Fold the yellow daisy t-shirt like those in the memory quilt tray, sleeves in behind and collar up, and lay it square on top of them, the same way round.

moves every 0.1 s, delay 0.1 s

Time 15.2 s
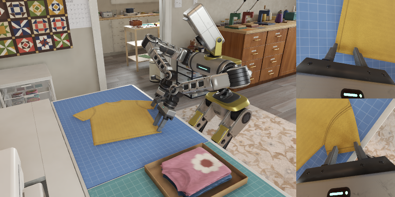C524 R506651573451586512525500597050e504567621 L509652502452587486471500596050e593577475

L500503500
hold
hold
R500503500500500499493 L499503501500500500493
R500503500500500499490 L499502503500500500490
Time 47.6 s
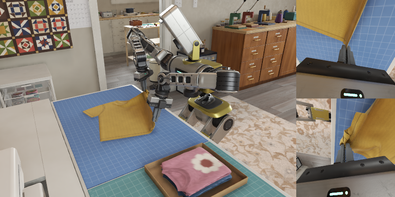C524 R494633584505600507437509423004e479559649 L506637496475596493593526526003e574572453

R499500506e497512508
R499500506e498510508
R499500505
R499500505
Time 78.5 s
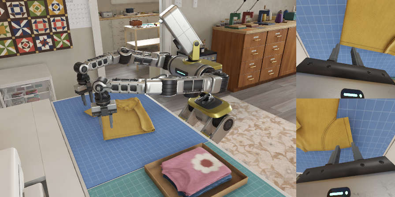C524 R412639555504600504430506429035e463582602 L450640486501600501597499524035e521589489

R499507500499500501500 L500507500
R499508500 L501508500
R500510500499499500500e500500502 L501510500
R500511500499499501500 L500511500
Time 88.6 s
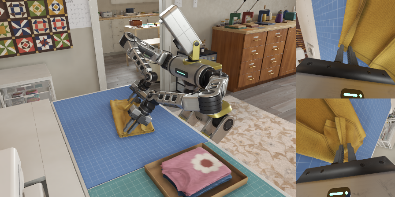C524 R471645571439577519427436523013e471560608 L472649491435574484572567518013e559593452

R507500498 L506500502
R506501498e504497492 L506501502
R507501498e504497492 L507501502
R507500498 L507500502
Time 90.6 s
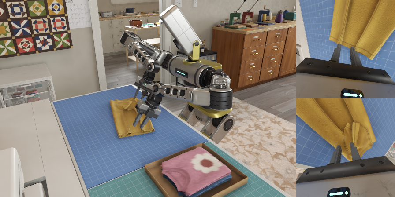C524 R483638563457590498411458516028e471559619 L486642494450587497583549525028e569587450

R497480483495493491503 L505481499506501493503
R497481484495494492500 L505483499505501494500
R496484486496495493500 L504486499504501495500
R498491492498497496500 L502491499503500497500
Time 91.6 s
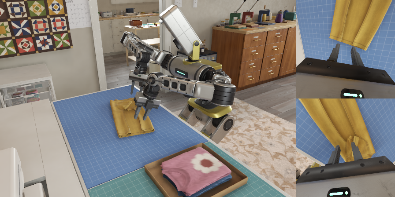C524 R481627553474595484403475506035e470562628 L489632493463592508590534529035e570583450

R488499491501494501500 L504500502501495499500
R487499489502493500500 L505500502501494499500
R487499488502493500500 L505501502501494499500
R486499486502492500500 L505501502502493499500
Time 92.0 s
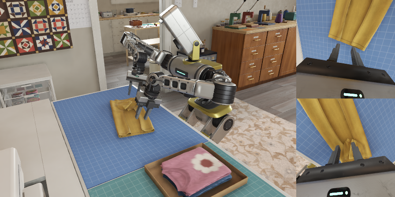C524 R477627550475595484403475499035e469563627 L490632494463593506588533534035e571582450

R486499484502491501500 L506501503502493499500
R487500483502490501500 L506501503501492499500
R488500482502490500500 L506501503501492499500
R489500480502490500500 L506501504502492499500
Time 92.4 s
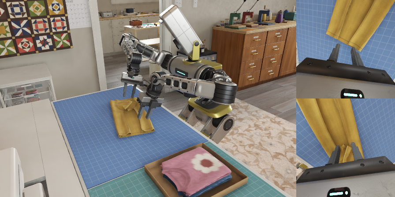C524 R471626543477596484405474484035e468565622 L493632495464593504584531545035e571582450

R491500478502489501503 L506502503503491499503
R492500477502488501500e501501479 L505503503502490499500
R492501477503488501500 L505503504502490499500
R494502476503488501500 L505503504502490499500
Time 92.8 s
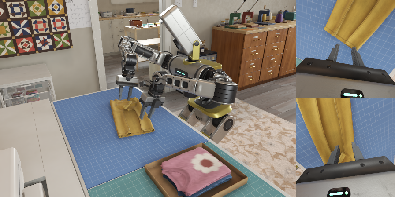C524 R466626534479596484409475467038e467566614 L495633496465594502577528557038e571582450

R496503475502487501500 L505503503502490498500
R496503475502487501500 L504504503503490498500
R497503476503487501500 L504504503503489499500e498496502
R499504476503487501500 L504505503502489499500
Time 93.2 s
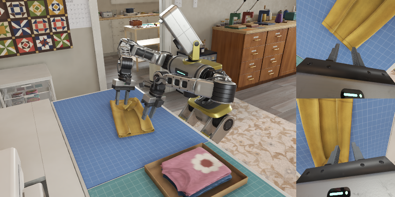C524 R464628523482597484417476449038e467569604 L497635498467594500568524570038e570581451

R500505476503487500500 L503504503502489499500
R500506477503487500500 L503505503503489498500
R501506478503486501503 L502506503503489498500
R502507479503486501500 L502506503503489499500
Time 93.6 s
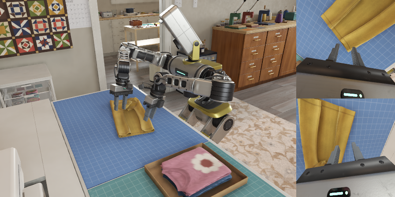C524 R463630513485598486430479432038e469573592 L499637499469595498555520581038e569580451

R502507480503486501500e509506479 L502506502502489499500
R502508482502486501500e508506481 L502506502502489499500
R502509484502487501500e507509483 L501506502503489498503
R502509485503487501500e508509483 L501507502503489498500
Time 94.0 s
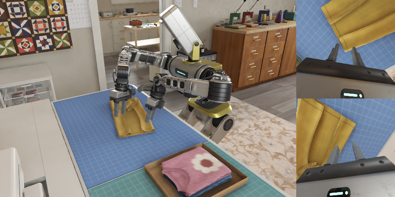C524 R464633504486598488447482417041e472576583 L500639500471596496540516590038e567581452

R503509486503486501500e508509484 L501507502502489499500
R503510489503486501500e507510486 L500507502502489499500
R502511491503487500500e507509487 L500507502503489498500
R501510491503488500500 L500506501503489499500
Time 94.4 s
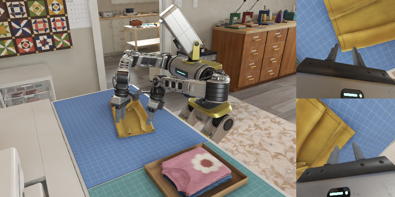C524 R465637498488599490465486407041e476581575 L500643501474597495525511596041e564581452

R502510492503488501500 L500506501502490499500
R502510494502487501500 L500507501502490499500
R501510496502488501500 L500507501502490499500
R501510497503489501500 L500507501502491499500
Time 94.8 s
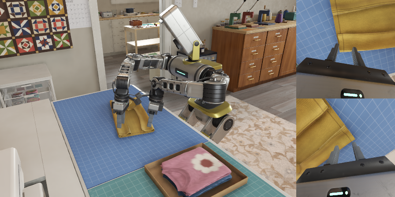C524 R465642494489599492484490402041e478584570 L500646501477597495508507599041e562582453

R501510497503489501503 L500506500502491499503
R500510498502489500500 L500506500502491499500
R500510499502490500500 L500506501502492499500
R500509499502491500500 L499506501502492499500
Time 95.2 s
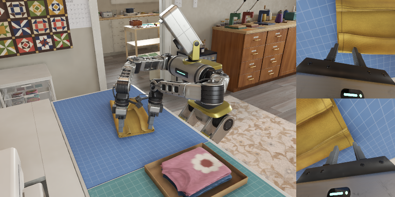C524 R466646493490599494502495400044e480588568 L500648502479598495494504600044e561584453

R501508499502491501500 L500505500502492499500
R500507500502491501500 L500505500502493499500
R500507500502492500500 L500505500501494499500e498498501
R500507500502493500500 L500504500501494499500
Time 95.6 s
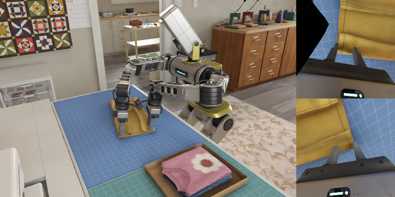C524 R466650493490599496516498401044e481590566 L500651502482598495482501598044e560585453

R500506500502494500500 L500503500501495499500
R500503500 L500503500501497500500
R500502500500499500500
R500502500
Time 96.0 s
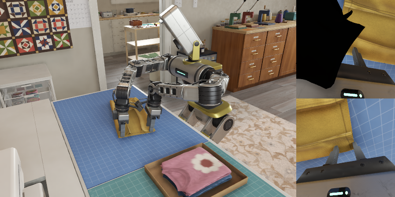C524 R466652493490599498524500403044e482592565 L500652502483598495476500597044e559585454

hold
R500502500500500500494 L500502500500500500494
R500502501 L500502501
R499502502500500500494 L500502502500500499494
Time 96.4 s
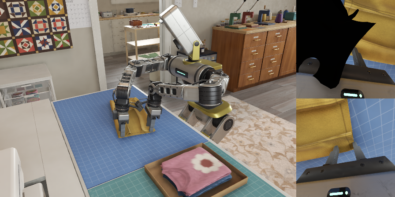C524 R466652493490599497524500403039e482592565 L500652502483598495475500597039e559585454

R499502503 L499502503
R499502503500500500495 L499502503500501500495
R499502504 L499502503
R499502503501501500495 L499502503500500500495
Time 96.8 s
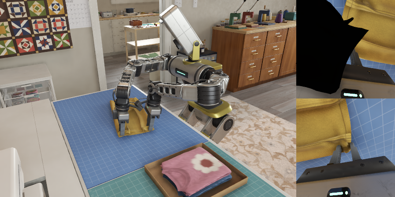C524 R466652494490599497525500403028e480592567 L500652503483598495475501597028e558585454

R499502503e500497501 L499502503
R499503503500500500495 L499502503500500500495
R499502504 L499502503
R499502503500500500494 L499502503501500500494
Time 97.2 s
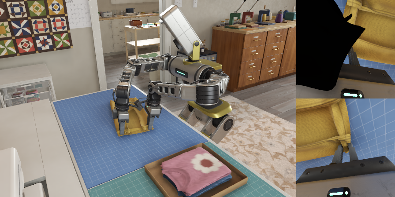C524 R465652495490599497525500403019e480590568 L500652504483598495475501597019e557584455

R498502503 L500502503
R499502503501500500493 L500502503500501500493
R499502503501501500493 L499502503500501500493
R499502502500501500500 L499502502
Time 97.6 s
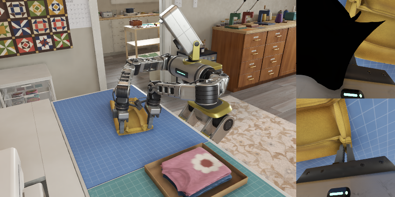C524 R465652496490599498525500403008e479590569 L499652505483598495475500597008e556584455

R499502502
hold
hold
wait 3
R499499503 L499499503
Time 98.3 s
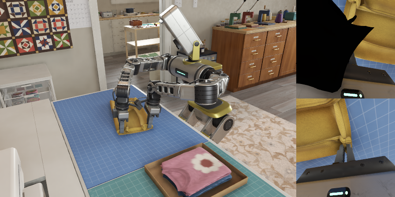C524 R465652497490599497524500403008e478590570 L499652506483598495475500597008e556584455

R498496506500500499500 L499496506
R497493507499500499500 L498493507
R498491507 L498491508501500500500
R498489508499500500500 L497490509
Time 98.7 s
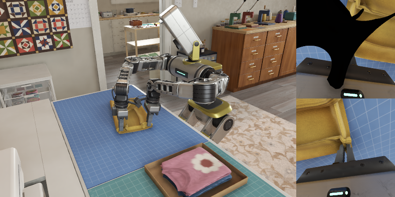C524 R464650499490599497525499403008e476589572 L499650508483598496476500597008e554584456

R497489509499500499500 L497489509
R496488511499500499500 L497487510501501499500
R497487511499500499500 L497487511
R497486512499500499500 L497487512501500500500
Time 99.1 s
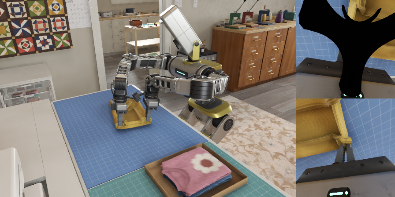C524 R463644504491599495525497403008e473586577 L497644513484599497476499597008e552581458

R497486512499500499500e494488515 L497486512
R497486513499500499500 L496485513501500500500
R496485514499500499500 L496485513502500500500
R496485514498500499500 L496485514
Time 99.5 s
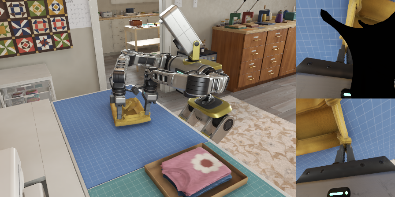C524 R462638509492599493525495403008e470581584 L496638518484599499476497597008e548578461

R496485514498500499500 L496485515501501500500
R495485515498500498500 L496486515501501500500e492489510
R495485516 L495486515501500500500
R496486516499500499500 L495486516502500500500
